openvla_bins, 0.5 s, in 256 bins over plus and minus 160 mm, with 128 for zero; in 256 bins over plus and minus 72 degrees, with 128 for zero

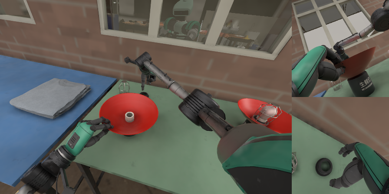R 1 -78 758, -8 81 59, 41 -51 76, 77, tips 15 0 124, 24 93 126, 6 93 125, -10 40 66, -21 39 60. L -141 116 448, 57 -7 82, -26 93 26, 0, tips 15 -43 123, 24 -51 125, 6 -54 124, -10 -43 56, -22 -42 51. Base. Head -32 28. Camera 488, 9 -80 -60

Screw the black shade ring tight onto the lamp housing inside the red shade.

125 153 147 128 128 128 200 128 126 128 128 129 128 128 129 128 128 128 127 129 128 128 128 128 128 128 128 128 0 128 128 128 128 128 128 128 128 128 128 128 128 128 128 128 128 128 128 128 128
